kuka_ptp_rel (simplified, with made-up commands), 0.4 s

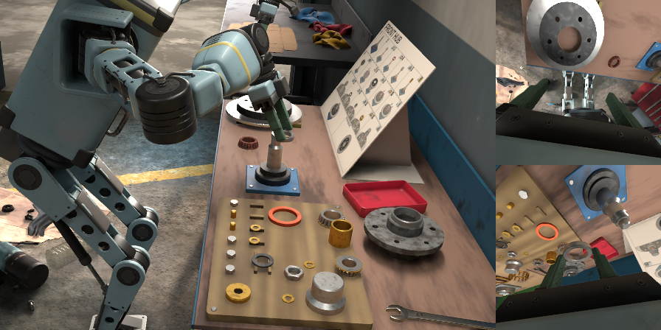R joints 114 64 -73 132 -112 98 82, 472 -300 160, 45 -15 -88, 31 95 0, 51. L joints 137 57 -93 110 -57 92 -123, 420 227 209, -23 -27 -94, 5 -96 26, 110. Torso joints 380. Base. Camera 346 -1474 654, 4 89 -45, 100 -1 7

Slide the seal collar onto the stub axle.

R: PTP_REL {A1 5.33, A2 -13.39, A3 -3.88, A4 -0.33, A5 2.40, A6 5.29, A7 12.53}
R: GRIP(41.3)
L: PTP_REL {A1 0.04, A2 -0.10, A3 0.01, A4 0.08, A5 0.01, A6 -0.04, A7 0.17}
